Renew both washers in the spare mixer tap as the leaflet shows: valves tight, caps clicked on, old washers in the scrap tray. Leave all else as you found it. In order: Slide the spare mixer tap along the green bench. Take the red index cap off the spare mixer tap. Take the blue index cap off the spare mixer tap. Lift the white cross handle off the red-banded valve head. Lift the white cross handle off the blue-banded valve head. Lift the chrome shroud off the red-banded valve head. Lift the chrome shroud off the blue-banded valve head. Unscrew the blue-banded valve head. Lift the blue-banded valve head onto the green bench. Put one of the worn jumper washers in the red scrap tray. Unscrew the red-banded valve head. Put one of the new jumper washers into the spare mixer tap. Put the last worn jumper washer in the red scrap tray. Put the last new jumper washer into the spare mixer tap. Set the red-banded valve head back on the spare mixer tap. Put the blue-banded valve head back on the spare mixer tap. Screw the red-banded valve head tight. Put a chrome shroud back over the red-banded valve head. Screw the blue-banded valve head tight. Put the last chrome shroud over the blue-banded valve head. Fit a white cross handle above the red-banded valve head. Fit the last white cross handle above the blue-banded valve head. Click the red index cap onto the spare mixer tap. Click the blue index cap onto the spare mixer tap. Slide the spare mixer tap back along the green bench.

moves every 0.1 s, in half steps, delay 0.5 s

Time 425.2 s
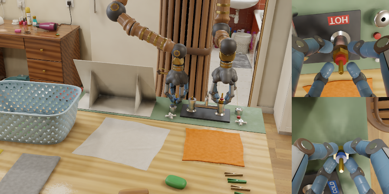C527 R545722686500600500593500536023t500481678i521500679m500524679r478500679e460611730 L601703651501600500584500554043t500532679i532500678m500469679r469500679e612641755

Rt501514492 L499498502500404500500
Rt501514492 L499498502500404500500
Rt501514492 L500498503500406500500
Rt501514492 L500498503500406500500
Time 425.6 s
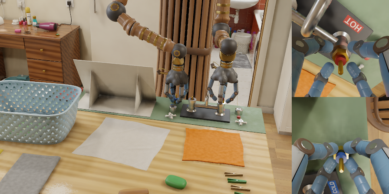C527 R545722686500600500593500536023t500481678i521500679m500524679r478500679e460611730 L601703651500600500527500596043t500531679i531500678m500469679r469500679e612641755

Rt501514492 L499498502499406502500
Rt501514492 L499498502499406502500
Rt501514492 L500498503500406500500
Rt501514492 L500498503500406500500
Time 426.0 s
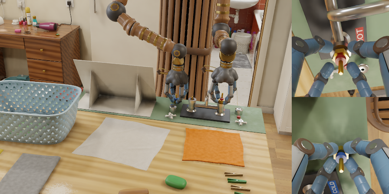C527 R545722686500600500593500536023t500481678i521500679m500524679r477501679e460611730 L601703651500600500455500589043t500531679i531500678m500469679r469500679e612641755

Rt501514492 L499498502500406500500
Rt501514492 L499498502500406500500
Rt501514492 L500498503500404500500
Rt501514492 L500498503498404499500
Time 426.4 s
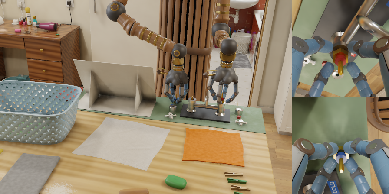C527 R545722686500600500593500536023t500481678i521500679m500524679r477501679e460611730 L601703651500600500407500537043t500531679i531500678m500469679r469500679e612641755

Rt501514492 L497498503498406499500
Rt501514492 L497498503500406500500
Rt501514492 L500498503500408500500
Rt501514492 L500498503500438500500
